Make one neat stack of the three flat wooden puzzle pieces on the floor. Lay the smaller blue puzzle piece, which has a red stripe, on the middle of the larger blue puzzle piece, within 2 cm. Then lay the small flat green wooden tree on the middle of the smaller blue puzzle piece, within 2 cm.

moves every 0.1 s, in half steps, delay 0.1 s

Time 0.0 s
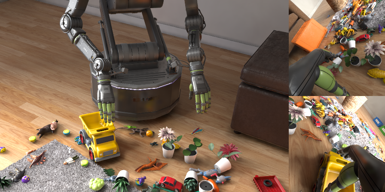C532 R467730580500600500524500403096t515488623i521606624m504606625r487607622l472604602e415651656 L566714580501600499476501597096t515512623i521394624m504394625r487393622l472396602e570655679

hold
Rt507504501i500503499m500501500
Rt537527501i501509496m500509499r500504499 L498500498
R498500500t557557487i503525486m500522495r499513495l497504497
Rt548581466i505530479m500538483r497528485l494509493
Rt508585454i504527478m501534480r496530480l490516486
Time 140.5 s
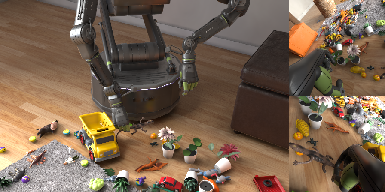C532 R486762590519596522525517405000t517536606i519552609m507546562r490543556l478542551e437644606 L550705592485599502486496599031t516485607i516422607m506456574r490460566l479461560e613618646

R511470496517506487500 L501482488505482524500
R513470495518506486500 L503482488505482524500
R513468497518506486500 L503482488505482524500
R513468499518506486500 L501482488505482524500
R515468495516506485500 L500482490505480524500
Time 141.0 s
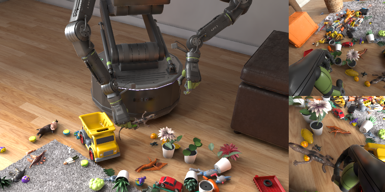C532 R490753590532588534522528407000t517536606i519552609m507546562r490543556l478542551e431639602 L549700589464593502472487595031t516485607i516422607m506456574r490460566l479461560e616616650

R515468497516506485500 L500482490503480523500
R515468495518506486500e483486492 L500484490503482523500
R513468495518508486500e483488492 L501484488505482524500
R513468497518508484500e480492500 L501482488505482524500
R515468499520508482500t501504499 L503482488503482523500
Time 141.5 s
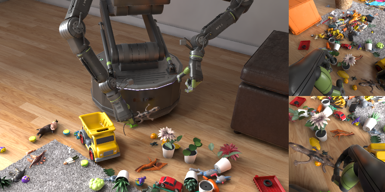C532 R495744590547576545521540411000t517536606i519552609m507546562r490543556l478542551e426636600 L548695586444583497459476588031t516485607i516422607m506456574r490460566l479461560e618616653

R515468497520508482500 L503484488503482523500
R515470497520508482500 L500486490505482524500e505496507
R517468496518506482500t500503500m500499501r500500501l501499501e478510517 L500484490505482524500
R517468496518506484500e479512520 L500484490505480524500
R517468496520508484500m500499502r500500502l501499502e481514520 L498488491505480524500
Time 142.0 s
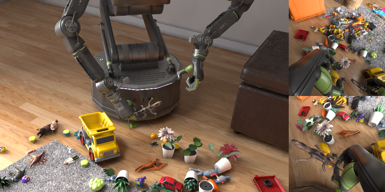C532 R500735589562558553523552418000t518536606i519552609m507545563r490543556l478541551e420637604 L548689583428568489452462579031t516485607i516422607m506456574r490460566l479461560e620615656

R517466498520508482500e485514521 L498488491503482523500
R517466498520508482500e487514522 L497490493503482523500
R517466496518508482500e491516523 L498490491505482524500
R517468498518508482500e493518521 L497492493505482524500
R519468498520508482500e496518520 L497490493503482523500
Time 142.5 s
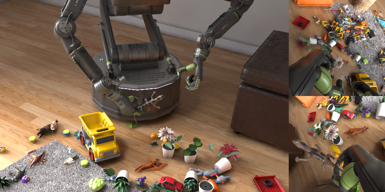C532 R505725589574536557527562426000t518536606i519553609m507544564r490543558l478541553e417641609 L546686580417552478449448568031t516485607i516422607m506456574r490460566l479461560e620618660

R519468498520508482500e500518520 L495492495503482521500
R519468498520508482500e501518521 L494492492504484519500
R519468498520508484500e503518521 L489490487505488515500
R521468499520508484500e503518521 L481488483503490513500
R519468498518508482500e506518520 L473490482501490513500
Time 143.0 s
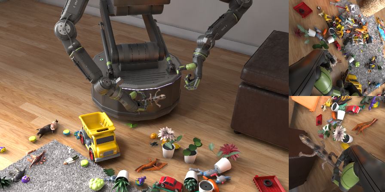C532 R511715588582512555532571437000t518536607i519552609m507544564r490543558l478541553e418646615 L544682578413537467450436558031t516485607i516422607m506456574r490460566l479461560e619622661

R519468498518508482500m500500501e507518522 L467500484501490513500
R519468498520508482500e509518523 L468504487502492511500
R518470500520506484500t500502499i501495497r500499500e509520523 L470508489502492511500e475538501
R516474500516506485500i501495496 L479506491503494507500e478536505
R515478499513506489500 L491502496e488518506
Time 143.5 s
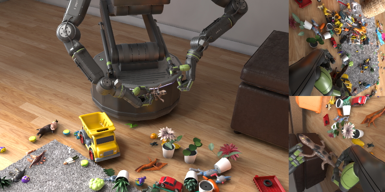C532 R516706588586488549540575448000t518535607i519552609m507544565r490542558l478541553e420651620 L535682574413529460453430553031t516485607i516422607m506456574r490460566l479461560e613631661

R509488498508504494500i501496497m500500501 Le498502502
R502496498m500500502r500500501l500500501
hold
Rr500500502
hold
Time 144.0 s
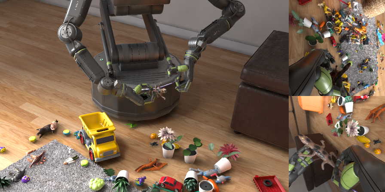C532 R517703588587482547542576450000t518535607i519552608m507544567r490542560l478541554e420651621 L535682573413529460453430553031t516485607i516422607m506456574r490460566l479461560e612631661

hold
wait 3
L499504494503502507500t501494499i500507500
L498508489504506511500t501497500i500502500
L499508487503508513500t500496499i500504499m500500499r500499498l500500499
L499508487505508513500t500496500i500505500m500500501r500499500l501500500
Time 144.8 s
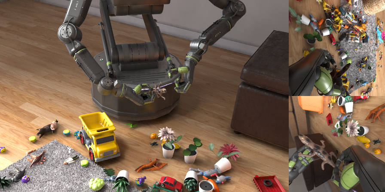C532 R517703588587482547542576450000t518535607i519552608m507544567r490542560l478541554e420651621 L534683572410523464459426553025t516481607i516425607m506456574r490460566l479461559e613628657

L499508487505508513500i500505501m500500501
L497508487506506512500i501504501r500500501
L492508488505508513500i500502500
L497508487505508513500t501497500
L497508485506506512500t500499499i500503499m500500499r500500499
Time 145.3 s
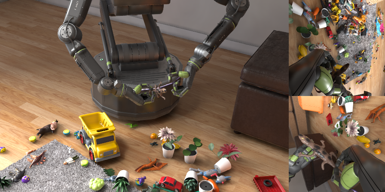C532 R517703588587482547542576450000t518535607i519552608m507544567r490542560l478541554e420651621 L532685569405513472474419552018t517476607i517431608m506456575r490460566l479461560e611615641

L505508487504504509500t500498500i500501500r499500500
L509506488504504509500t500498499i500503499r500500499l500500499
L502508490506506512500t501499500i500499500r500500501l499500500
L492506490504508509500m500500501
L488506491503506507500
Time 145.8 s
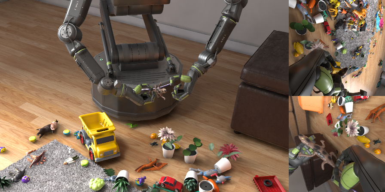C532 R517703588587482547542576450000t518535607i519552608m507544567r490542560l478541554e420651621 L532686566403505477484415550015t517474606i517432607m506456574r490460566l478461559e602604626

L481504492t500501500
L477504493r500500499l501500500
L477502493
L479502493
L486502497
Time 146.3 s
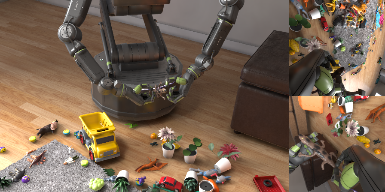C532 R517703588587482547542576450000t518535607i519552608m507544567r490542560l478541554e420651621 L526687564402503478486414550016t517475606i517432607m506456575r490460566l479461560e598606623

L494500499
hold
hold
Lt500495500i500505500
hold
Li501505500
